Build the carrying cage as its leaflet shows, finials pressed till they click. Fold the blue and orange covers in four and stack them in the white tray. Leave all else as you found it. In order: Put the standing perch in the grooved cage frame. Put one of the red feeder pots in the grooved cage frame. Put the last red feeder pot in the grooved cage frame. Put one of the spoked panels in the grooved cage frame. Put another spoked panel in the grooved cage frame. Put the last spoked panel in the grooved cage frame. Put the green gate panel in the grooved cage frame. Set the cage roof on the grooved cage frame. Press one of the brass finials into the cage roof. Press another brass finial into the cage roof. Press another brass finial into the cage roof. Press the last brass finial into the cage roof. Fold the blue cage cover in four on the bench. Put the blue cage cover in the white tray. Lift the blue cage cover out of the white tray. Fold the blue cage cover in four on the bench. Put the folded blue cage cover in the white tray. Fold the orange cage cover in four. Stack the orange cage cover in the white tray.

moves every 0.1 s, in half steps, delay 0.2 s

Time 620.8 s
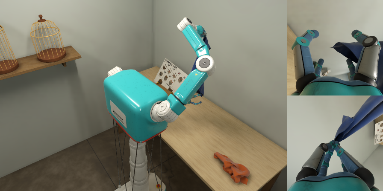C536 R597634593569550552433516573000t500494625i503500626m500507624r493500625e580640504 L606762602596482521473430566100t500557623i556500623m500443623r443500623e482769594

Ri461500469 Li489500500m500512500r512500500
Ri461500469 L500494500t500493500i489500500m500512500r512500500
Ri461500469 L498494500t500497500i488500500m500512500r512500500
Ri461500469 L498492500t500497500i488500500m500512500r512500500
Ri461500469 Lt500494500i488500500m500512500r512500500
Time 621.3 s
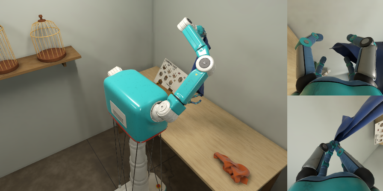C536 R597634593569550552433516573000t500494625i503500626m500507624r493500625e580640504 L606761603596482521473430566071t500544623i542500623m500459623r458500623e482769593

Ri461500469 L498494498t500489500i489500500m500511500r511500500
Ri461500469 L498492498t500488500i494500500m500505500r506500500
Ri461500469 L500492500t500489500i495500500m500504500r505500500
Ri461500469 L500492500t500496499i491500498m500509498r509500498e502498506
Ri461500469 Lt500499500i498500500m500502500r502500500e501498508
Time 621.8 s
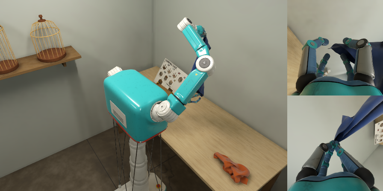C536 R597634593569550552433516573000t500494625i503500626m500507624r493500625e580640504 L606760603596482521473430566046t500530623i529500623m500471623r471500623e482769592

Ri461500469 L498494500t500495499i493500498m500507498r507500498
Ri461500469 L498494500t500488496i485500494m500514494r514500494
Ri461500469 L498492498t500499501i502500501m500497501r497500501
Ri461500469 Li507500502r493500502
Ri461500469 L500494500i510500503e502500504
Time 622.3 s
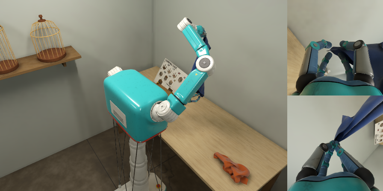C536 R597634593569550552433516573000t500494625i503500626m500507624r493500625e580640504 L606759603596482521473430566025t500521621i517500620m500483620r483500620e482769592

Ri461500469 L500494500e501498508
Ri461500469 L500492500e500498506
Ri461500469 Le500500504
Ri461500469
Ri461500469
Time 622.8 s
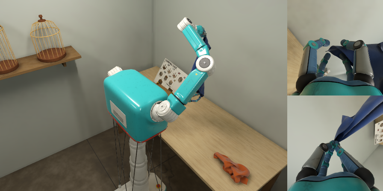C536 R597634593569550552433516573000t500494625i503500626m500507624r493500625e580640504 L607758603596482521473430566040t500527624i526500623m500473623r473500623e482768593

Ri461500469
Ri461500469
Ri461500469
Ri461500469
Ri461500469
